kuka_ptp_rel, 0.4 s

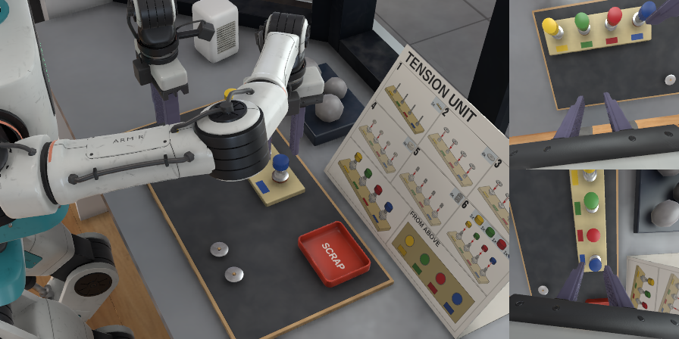R joints 98 15 -104 77 -79 80 153, 517 -57 111, -1 0 -100, 100 -7 -1, 42. L joints 97 26 -97 120 -87 83 -78, 336 57 124, 0 0 -100, 14 -99 1, 42. Torso joints 287. Base. Camera 164 -927 1066, 22 64 -73, 95 -32 1

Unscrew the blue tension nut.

R: PTP_REL {A1 1.15, A2 -0.28, A3 -1.64, A4 -0.25, A5 1.82, A6 -1.30, A7 1.96}
L: PTP_REL {A1 0.12, A2 0.02, A3 0.13, A4 -0.03, A5 0.20, A6 0.11, A7 -0.06}
SET_torso({t1 -1.3})
